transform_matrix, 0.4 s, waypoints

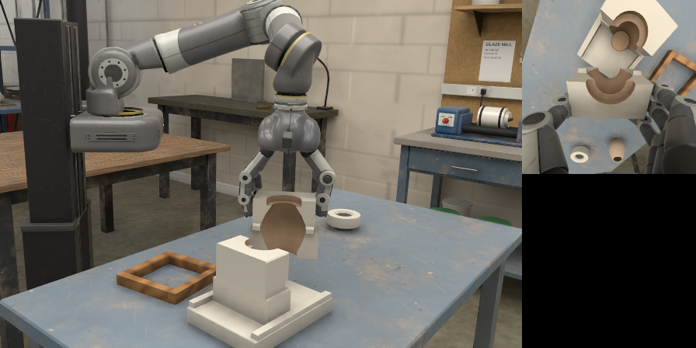R 420 -419 182, 0 1 -100, -96 27 1, 108, tips 0 -67 176, 30 65 178, 0 65 178, -30 45 178. Base. Camera 242 -1331 459, 14 96 -23, 99 -13 3
matrix: -0.271 -0.962 -0.005 0.420 -0.962 0.271 0.008 -0.419 -0.006 0.007 -1.000 0.182; gripper: 0.108; thumb: 0.000 -0.067 0.176; index: 0.030 0.065 0.178; middle: 0.000 0.065 0.178; ring: -0.030 0.045 0.178
base: 0.000 0.000 0.000

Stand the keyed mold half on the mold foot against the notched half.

matrix: -0.715 -0.699 -0.007 0.416 -0.699 0.715 0.001 -0.457 0.004 0.005 -1.000 0.172; gripper: 0.093; thumb: 0.000 -0.044 0.175; index: 0.030 0.047 0.178; middle: 0.000 0.045 0.178; ring: -0.030 0.046 0.177
